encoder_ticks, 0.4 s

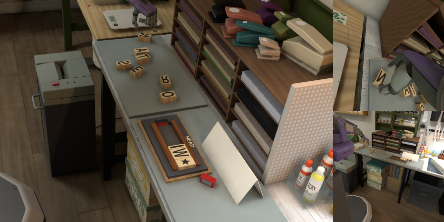R joints -16 76 246 -37 -60 73, 819 132 819, 0 -1 -100, 73 -68 0, 34, tips 16 11 122, 15 83 123, 7 36 87, -9 32 78, -18 32 70. Torso joints 698. Base. Camera 75 -1214 1613, 43 66 -61, 87 -49 8
1864,2911,246,1631,1360,2878,34,16,11,122,15,83,123,7,36,87,-9,32,78,-18,32,70,698,0,0,2048

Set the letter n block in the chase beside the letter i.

1864,2910,247,1633,1363,2878,35,15,11,122,15,84,123,7,36,87,-9,32,78,-18,33,71,698,0,0,2048
